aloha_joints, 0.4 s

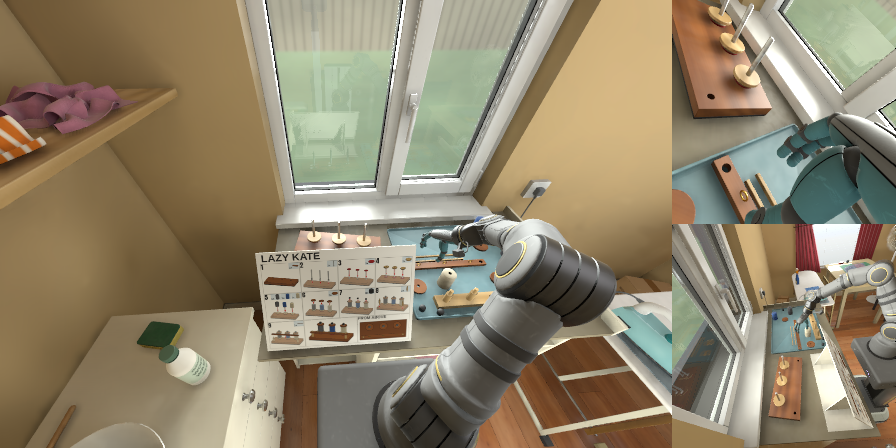R joints 54 28 18 100 38 46 -86, 471 -190 135, -3 10 -99, 92 40 1, 54, tips 13 6 105, 18 72 106, 4 73 105. Torso joints 588. Base. Camera 22 153 717, 72 -5 -69, -6 -100 0
[0.942, 0.494, 0.321, 1.739, 0.670, 0.804, -1.499, 0.67, 0.013, 0.006, 0.105, 0.018, 0.072, 0.106, 0.004, 0.073, 0.105, 0.588, 0.000, 0.000, 0.000]

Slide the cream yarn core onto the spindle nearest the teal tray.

[1.092, 0.518, 0.297, 1.793, 0.700, 0.761, -1.740, 0.68, 0.013, 0.006, 0.105, 0.018, 0.073, 0.106, 0.004, 0.073, 0.105, 0.588, 0.000, 0.000, 0.000]
